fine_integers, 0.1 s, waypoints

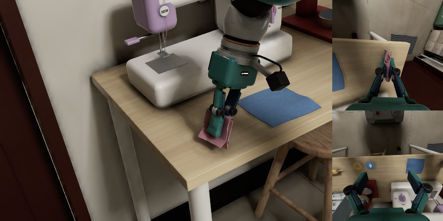R 550 24 989, 0 0 -100, 0 100 0, 96. L 621 381 793, -4 37 -93, -9 92 38, 5. Camera 134 689 1214, 77 -33 -54, -47 -87 -13
55007,2419,98864,2,-31399,-1,9599,62141,38100,79325,1501,-30589,-5975,453

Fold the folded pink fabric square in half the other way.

54974,2398,98864,2,-31408,-7,9600,62262,38343,79385,1477,-30262,-7371,0
